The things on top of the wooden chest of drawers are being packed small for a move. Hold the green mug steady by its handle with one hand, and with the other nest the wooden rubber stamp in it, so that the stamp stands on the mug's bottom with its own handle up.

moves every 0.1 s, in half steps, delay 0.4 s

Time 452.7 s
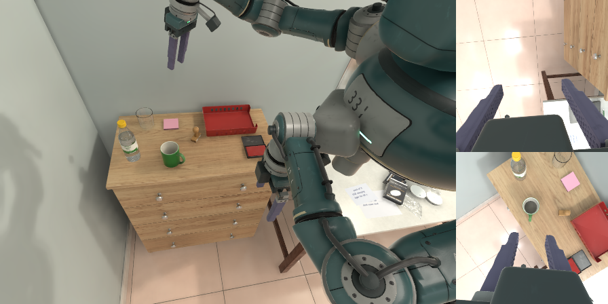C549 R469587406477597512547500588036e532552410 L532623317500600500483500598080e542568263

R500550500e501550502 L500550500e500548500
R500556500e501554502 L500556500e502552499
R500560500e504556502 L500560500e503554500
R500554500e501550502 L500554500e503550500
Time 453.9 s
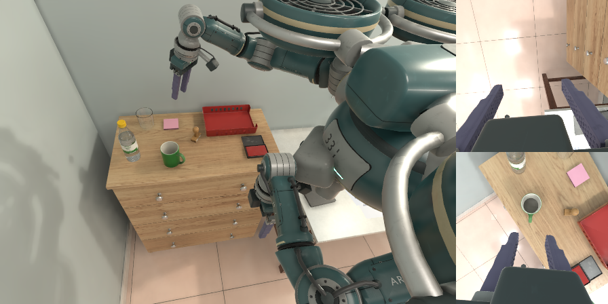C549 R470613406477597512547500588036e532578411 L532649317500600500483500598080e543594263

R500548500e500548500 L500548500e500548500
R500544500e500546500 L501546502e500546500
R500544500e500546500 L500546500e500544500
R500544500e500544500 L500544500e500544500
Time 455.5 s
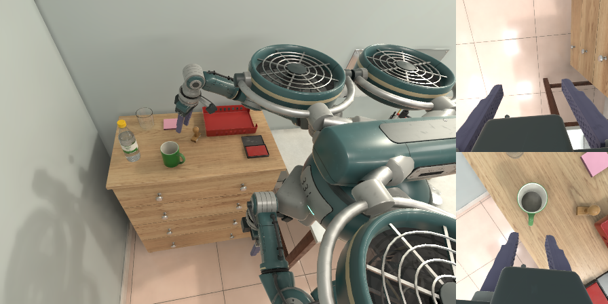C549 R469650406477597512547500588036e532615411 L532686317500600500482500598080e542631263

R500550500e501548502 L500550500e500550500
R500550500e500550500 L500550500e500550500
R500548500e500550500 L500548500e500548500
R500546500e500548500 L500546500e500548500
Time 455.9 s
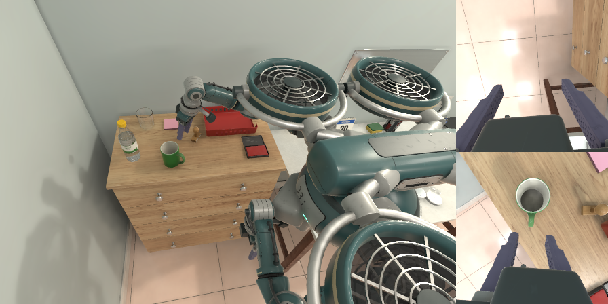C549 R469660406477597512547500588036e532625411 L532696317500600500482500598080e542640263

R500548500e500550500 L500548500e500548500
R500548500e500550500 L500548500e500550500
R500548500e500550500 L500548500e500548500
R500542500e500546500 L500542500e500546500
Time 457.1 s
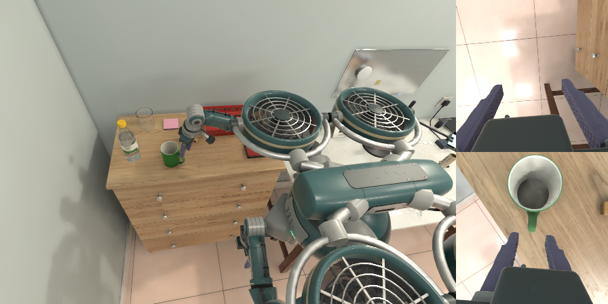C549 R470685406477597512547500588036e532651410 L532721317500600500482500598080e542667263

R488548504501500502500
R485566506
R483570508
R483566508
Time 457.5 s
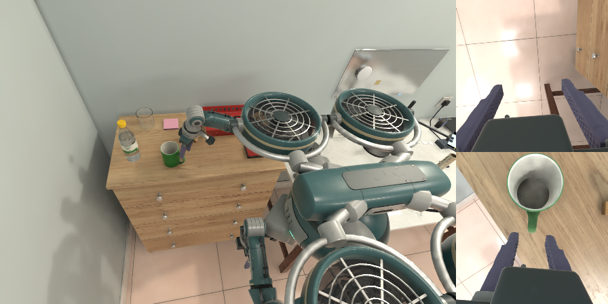C549 R470686406477597512547500588036e532652410 L532722317500600500483500598080e542667263

R486556508
R492534506
hold
hold
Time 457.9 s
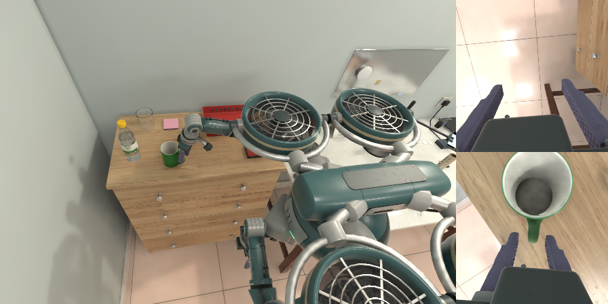C549 R467697407477597512547500588036e532656410 L532722317500600500483500598080e542668263

hold
R500500500500500500464
hold
hold
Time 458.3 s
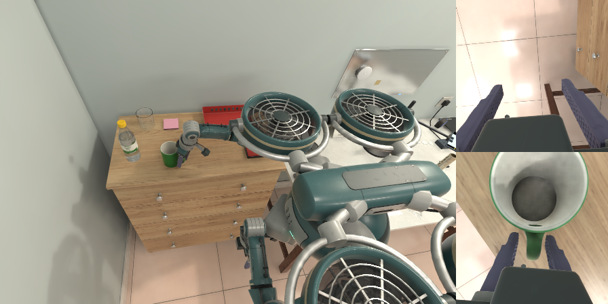C549 R465704408477597512547500588036e532658409 L532722317500600500483500598080e542668263

hold
hold
hold
R500500500
hold
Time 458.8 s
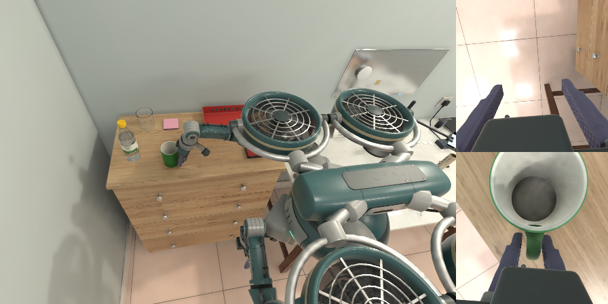C549 R465704408477596513547500588022e532658409 L532722317500600500483500598080e542668263

R510496497500504500500
R530488493500512500500
R555482487500524500500
R581482482500538500500
R600486477500546500500e545502544
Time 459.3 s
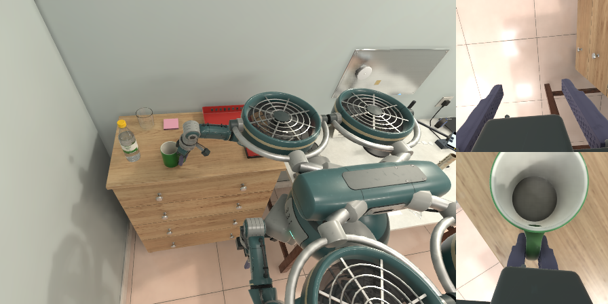C549 R465704408477596512547500588014e533658409 L532722317500600500482500598080e542668263

R609490476500552500500e546488545
R609496476500552500500e541474542
R610500477499554498500e540474537
R610506480499552498500
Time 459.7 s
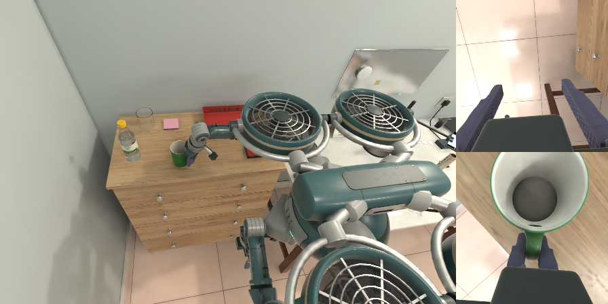C549 R477702405479596516563500578014e537660414 L532722317500600500483500598080e542668263

R604508482499550498500
R582512486499542498500
R554514492499528498500
R528512497502514499500
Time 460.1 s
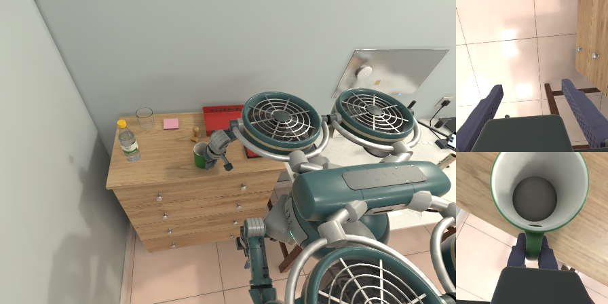C549 R499701400486596523586500551014e546656422 L532722317500600500482500598080e542668263

R510506500
hold
hold
R500502500500500500534 L500500500500500500460
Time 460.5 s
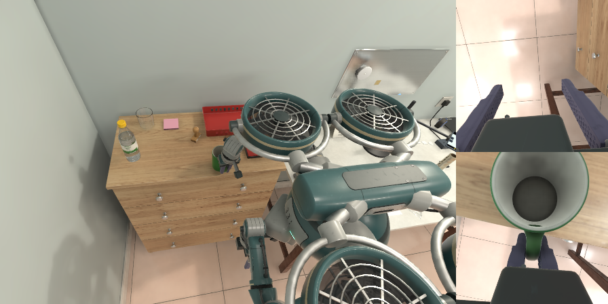C549 R513704398493597524596500529014e551654426 L532722317500600500482500598080e542668263

L500500500500500500460
L500500500500500500460
hold
L500500500500500500464
hold
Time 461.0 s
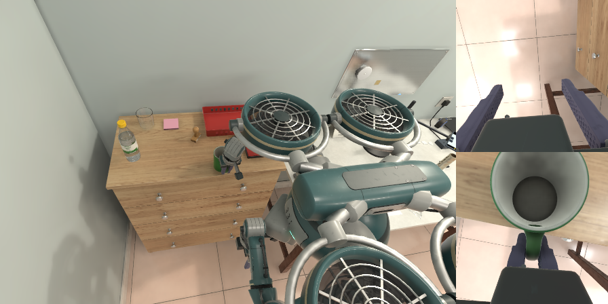C549 R514704397493596525596500528015e552655426 L532722317500600500483500598080e542668263

hold
hold
hold
hold
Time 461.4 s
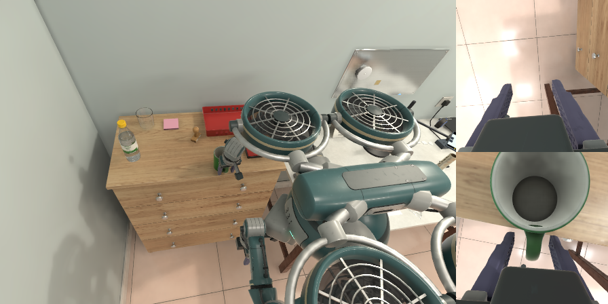C549 R514705397493596525596500528048e552655426 L532722317500600500482500598050e542668263

R503494488493500498500 L487500500504504502500
R509484466481500494500 L466500498511512504500
R504474445471498492500 L440498500520522510500
R488466434468492491500e474500485 L420496507530534517500
R457464445478482494500e454500472 L418492521535540524500
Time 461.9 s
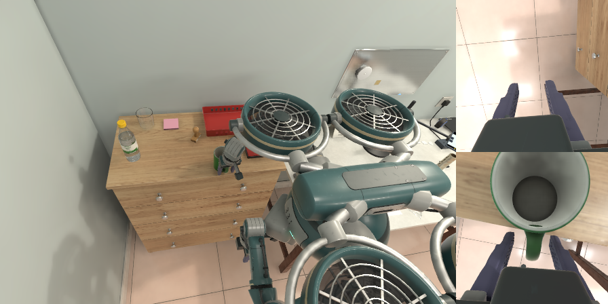C549 R514705397493597525596500528048e552655426 L532722317500600500483500598036e542668263

R420466470494470499500e436490458 L429488538536542531500
R401470504508464504500e445480463 L447484557535542534500
R399470538514462509500e462462476 L461480569535540536500
R417472572515464514500e493462500 L472478576534538539500
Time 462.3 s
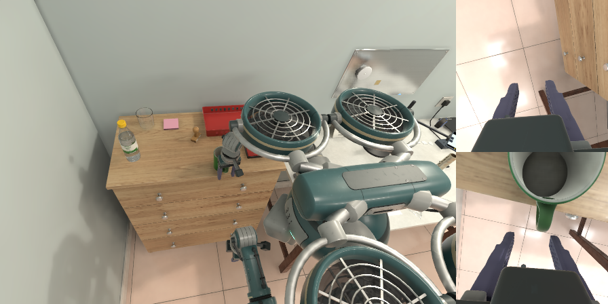C549 R513699387497600507595500531048e549655425 L520722318494598516500484599036e543667258

R437476597514470515500e521470522 L479476578534538539500
R455480611512474513500 L481476579534538539500
R462482616512476513500 L481474582534538539500
R467484617514474515500 L485474584533536540500
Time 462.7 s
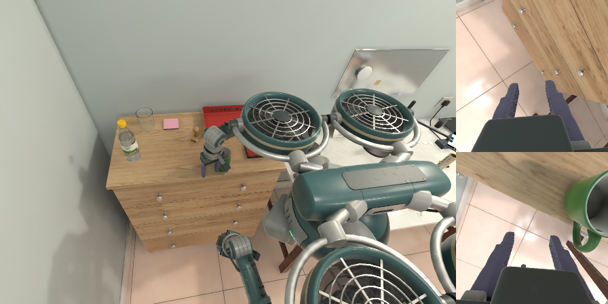C549 R495693389493599511585500553048e539651418 L510718329480589542533466588036e545668254

R471486619512472516500 L491470584531536542500
R475490621515470516500 L497468590532534543500
R480496620515468516500 L503466595532530546500
R487502620516466518500 L514464602531526549500
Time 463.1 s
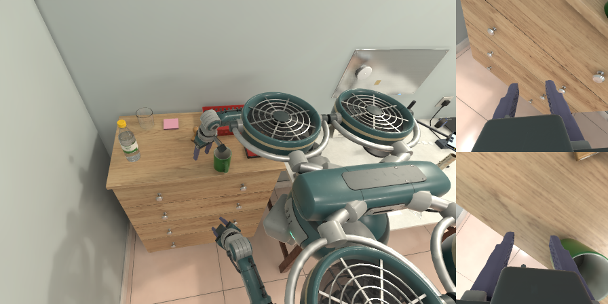C549 R486689410482597516574503567048e544646422 L506714345473570566563461567036e547673255

R495508616516466518500 L522462606530522550500
R498508604516468518500 L530462607529518548500
R498506581514474515500 L536466605526514545500
R499504553510484510500 L538476591521510534500
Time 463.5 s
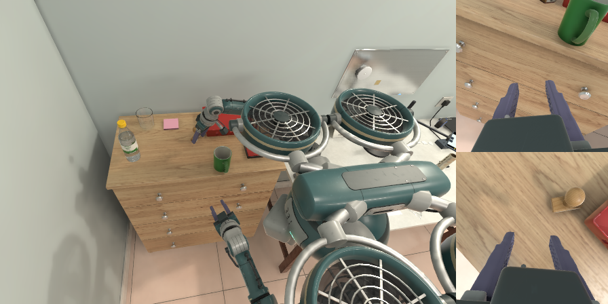C549 R481687432469593518558503582048e552645427 L506707363472546585586472543036e548677261

R500502527 L534488572514506522500
R500500507501498502500 L524498542506502511500
L512502519
L504502505
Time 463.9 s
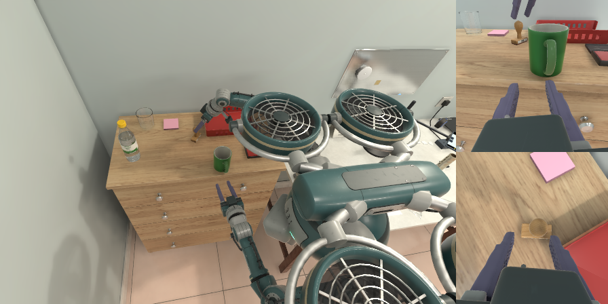C549 R480689451455588519540501592048e561643431 L512700383472520594596494529036e549681274

hold
hold
R490520503 L498502517
R478538507 L494504535502500499500
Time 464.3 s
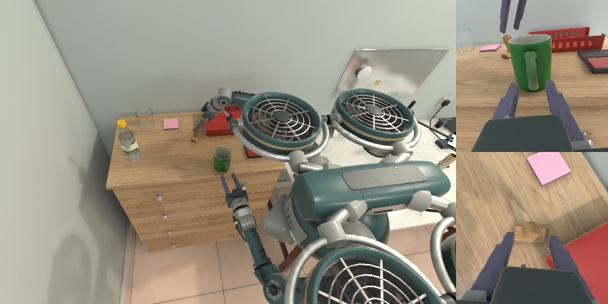C549 R480689453454587519538500592048e562643431 L515699391473514595596500528036e552684282

R473546508 L489506546
R477540510 L487506540
R486526505503500500500 L491504524
hold
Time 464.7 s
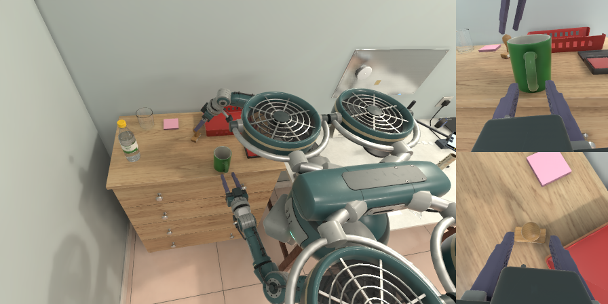C549 R479691453454587519539500592048e562643431 L515700393473514595596500527036e552684283

hold
hold
hold
R500500500500500500460 L500500500500500500464
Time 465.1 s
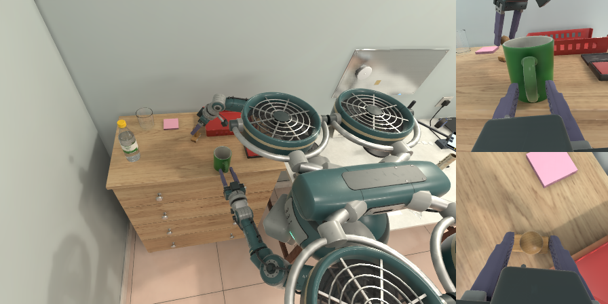C549 R475698454454587519538500592048e557646429 L513701399473513595596500527036e549678292

R500500500500500500460
R500500500500500500460
R500500500500500500460
R500500500500500500467
hold
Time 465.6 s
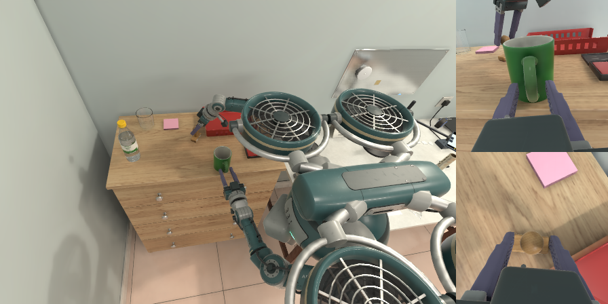C549 R475698454454587520539499592046e557646429 L513701399473514595596500527036e549678292

hold
hold
hold
hold
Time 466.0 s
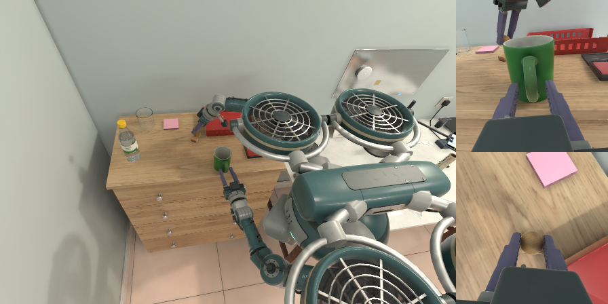C549 R475698454454587520539499592030e557646429 L513701399473514595596500527036e549678292

hold
hold
R502496493500504500500
R506488481498514501500
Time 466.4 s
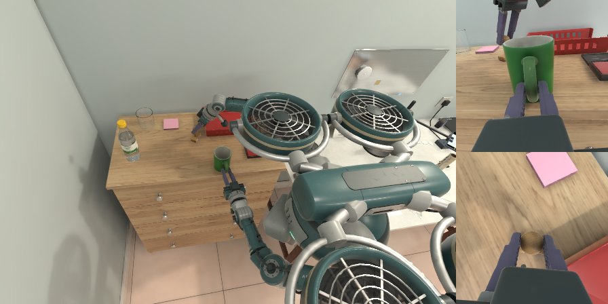C549 R475698454454587520539499592030e557646429 L513701399473514595596500527014e549678292

R514484459498528501500
R522484439499542498500
R527490422499552498500
R528496417500556500500
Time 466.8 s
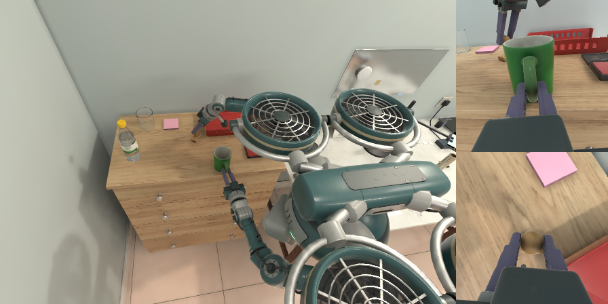C549 R475697453454587521540499592030e557646429 L513701399473514595596500527014e549678292

R529502418500556500500
R527508425500550500500
R520512443499540498500
R514516465499524498500
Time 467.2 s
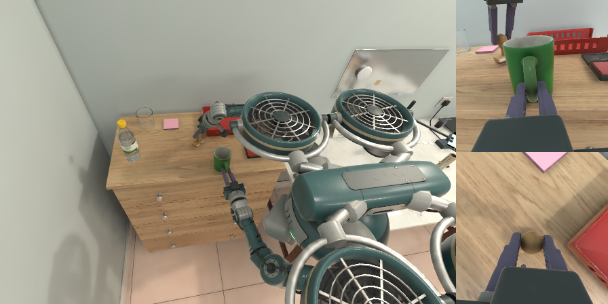C549 R480695441462587532565500576030e558645430 L513701399473513595596500527014e549678292

R507514482499512498500
hold
R500504497
hold
